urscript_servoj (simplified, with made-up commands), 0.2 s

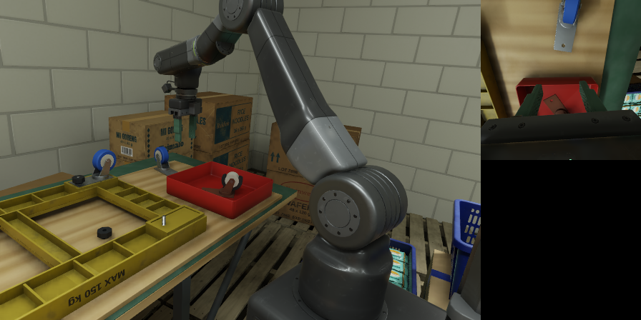R joints 4 51 52 0 78 -20, 695 -111 164, -1 0 -100, 27 -96 0, 60. Torso joints 464. Base. Camera -125 479 413, 66 -69 -30, -70 -71 8
servoj([0.0706, 0.8828, 0.9090, -0.0038, 1.3555, -0.3419])
rq_move(116)
set_torso([0.464])
set_base([0.000, 0.000, 0.0000])

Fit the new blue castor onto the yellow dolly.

servoj([0.0623, 1.0057, 0.6829, -0.0015, 1.4513, -0.2295])
